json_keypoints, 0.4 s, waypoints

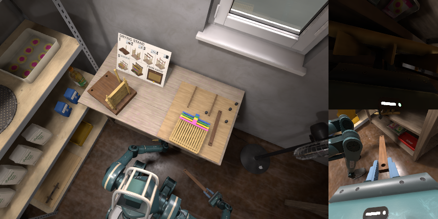R 277 -441 150, 25 80 -54, 93 -35 -10, 26. L 583 114 30, 73 43 -54, -50 87 0, 8. Base. Camera 179 -98 1850, 31 16 -93, 47 -88 0
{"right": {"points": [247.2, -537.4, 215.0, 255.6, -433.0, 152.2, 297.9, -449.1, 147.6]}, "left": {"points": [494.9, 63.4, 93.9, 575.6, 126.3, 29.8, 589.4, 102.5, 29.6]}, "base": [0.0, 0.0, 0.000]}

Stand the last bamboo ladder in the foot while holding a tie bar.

{"right": {"points": [247.0, -537.5, 215.1, 267.4, -437.5, 151.3, 286.0, -444.5, 149.2]}, "left": {"points": [490.8, 61.0, 105.8, 573.4, 120.8, 41.8, 583.5, 103.4, 41.7]}}
